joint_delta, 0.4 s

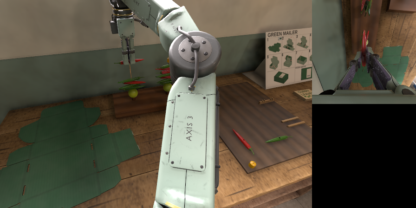R joints 10 120 -88 52 -66 109 109, 792 204 1102, 0 0 -100, -88 -47 0, 12. Torso joints 619. Base. Camera 240 12 1357, 75 11 -65, 15 -99 0

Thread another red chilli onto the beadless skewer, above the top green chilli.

R513492500528500484511497 B500500500
